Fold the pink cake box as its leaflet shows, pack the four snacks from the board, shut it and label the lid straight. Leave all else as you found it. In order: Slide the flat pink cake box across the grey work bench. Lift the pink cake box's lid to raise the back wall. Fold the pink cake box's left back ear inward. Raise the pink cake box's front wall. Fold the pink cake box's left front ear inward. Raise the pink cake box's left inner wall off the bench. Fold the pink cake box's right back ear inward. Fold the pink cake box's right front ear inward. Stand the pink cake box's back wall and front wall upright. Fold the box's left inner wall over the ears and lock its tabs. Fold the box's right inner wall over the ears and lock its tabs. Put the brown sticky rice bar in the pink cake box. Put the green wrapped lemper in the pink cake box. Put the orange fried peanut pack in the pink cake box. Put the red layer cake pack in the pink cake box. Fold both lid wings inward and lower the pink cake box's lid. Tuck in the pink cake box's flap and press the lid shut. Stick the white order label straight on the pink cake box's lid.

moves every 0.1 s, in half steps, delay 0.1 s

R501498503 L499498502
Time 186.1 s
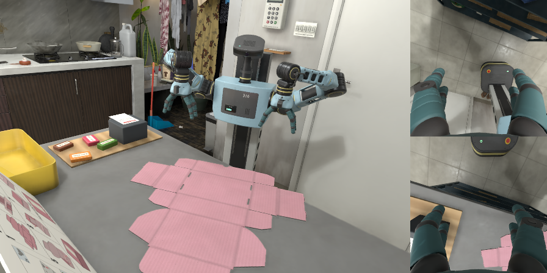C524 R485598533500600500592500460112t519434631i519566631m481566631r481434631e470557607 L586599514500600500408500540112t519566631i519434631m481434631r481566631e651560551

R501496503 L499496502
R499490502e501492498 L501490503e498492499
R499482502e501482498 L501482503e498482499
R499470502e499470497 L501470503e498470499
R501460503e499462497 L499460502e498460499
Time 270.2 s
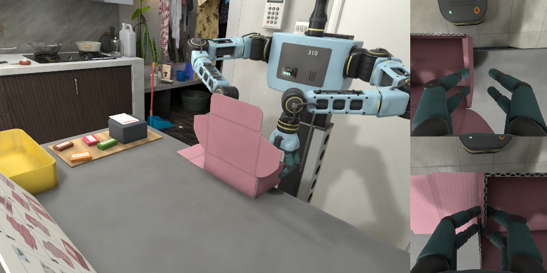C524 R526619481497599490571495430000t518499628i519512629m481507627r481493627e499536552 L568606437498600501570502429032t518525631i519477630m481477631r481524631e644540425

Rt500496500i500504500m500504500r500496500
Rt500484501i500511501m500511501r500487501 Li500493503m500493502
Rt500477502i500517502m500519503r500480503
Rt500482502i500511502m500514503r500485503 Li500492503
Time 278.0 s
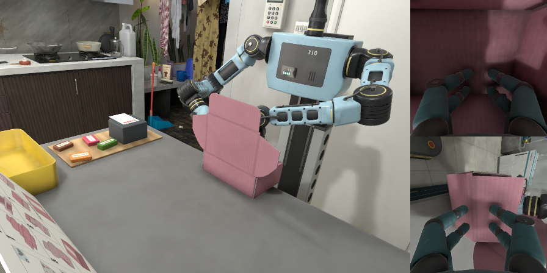C524 R524605482553566446546425453035t518475631i519526631m481527632r481475631e519579584 L547624448492599490570499429025t518523629i519483629m481477630r481523631e622548433

R515508487547500546500
R512506488549500547500m500496499 Lr500501500
R510518489549500547500
R510532489547500546500
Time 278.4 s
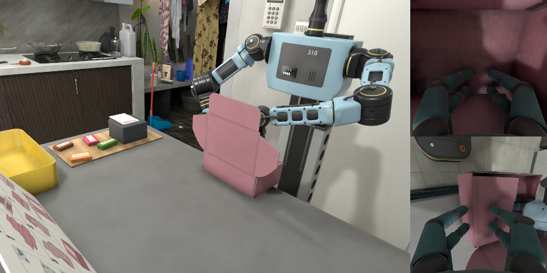C524 R526607480532589468563455436035t518475631i519526631m481527631r481475631e514576574 L547624448492599490570499429025t518523629i519482629m481477630r481523631e622548433

R506546492542500542500m500496499
R506552492538500537500
R505558494530500530500i500501501m500498500
R505560494524500524500
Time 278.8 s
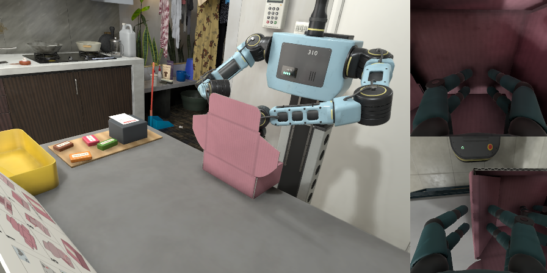C524 R526614479508599491570488429033t518475631i519524630m481520629r481475631e514574560 L547624448491599490570499429025t518523629i519482629m481477630r481524631e622548433

R504546497516500514500m500504502
Rm500505502
Rm500505502
Rm500505502 Li500494502
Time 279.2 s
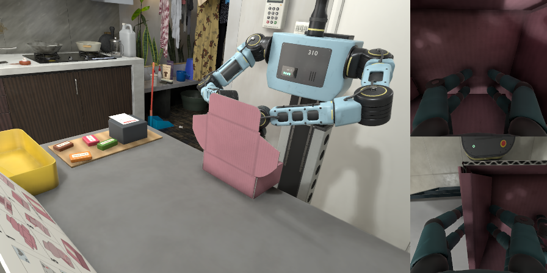C524 R527621479499600500570500429035t518475631i519525631m481522630r481475631e516575554 L547624448491599490570499429025t518523629i519482629m481477630r481524631e623548433

Rm500504502
hold
Rm500502501
Rt500502500m500500501r500502500
